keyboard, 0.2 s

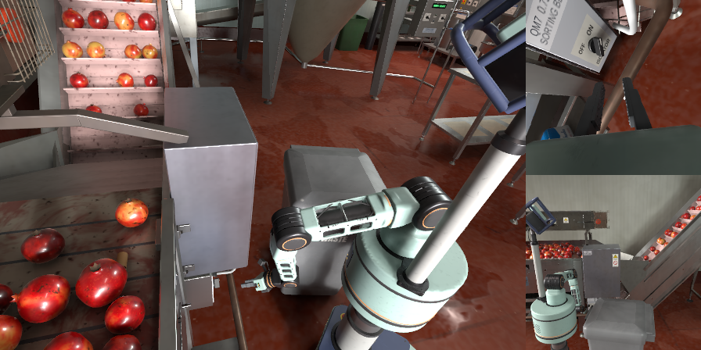R 9 1144 686, -80 58 15, 47 46 76, 25. Camera 1710, 5 61 79, 100 -8 0

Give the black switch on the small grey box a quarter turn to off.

> a24 f4 w8 k2 j6
